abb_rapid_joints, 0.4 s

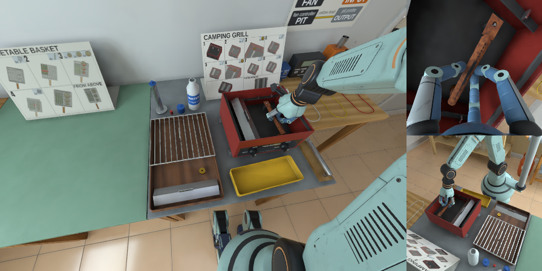R joints 15 6 115 10 33 59, 445 -105 95, 28 -2 -96, 16 -98 7, 11, tips 0 -25 147, 7 4 146, -6 4 146. Torso joints 191. Base. Head 0 57. Camera 47 210 576, 54 0 -84, 0 -100 0
MoveAbsJ [14.7,5.5,115.3,9.7,33.1,58.6], vmax, fine, tool0;
g_MoveTo 11.2;
Set_thumb [0.0,-25.5,146.6];
Set_index [6.8,4.1,145.5];
Set_middle [-6.1,4.0,145.8];
Set_torso [190.5];
Set_base [0.0,0.0,0.0];
Set_head [-0.1,57.4];

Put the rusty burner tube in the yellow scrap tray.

MoveAbsJ [15.1,1.3,111.6,8.4,41.0,60.1], vmax, fine, tool0;
g_MoveTo 0.0;
Set_thumb [0.0,-18.6,143.5];
Set_index [1.8,-0.9,142.5];
Set_middle [-1.1,-1.0,141.8];
